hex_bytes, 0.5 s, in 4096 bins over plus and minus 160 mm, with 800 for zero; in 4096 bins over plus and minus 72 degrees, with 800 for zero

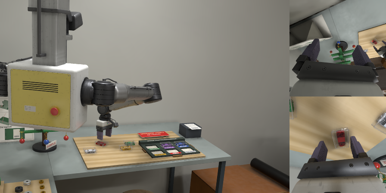R -201 665 1831, 1 100 0, -55 0 -84, 67. L -589 408 2007, 0 100 0, 99 0 -14, 94. Base. Camera 1493, 1 22 98, 100 -7 0

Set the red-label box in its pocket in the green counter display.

7A384A8037FA8008184A6800800800800800800000800800800
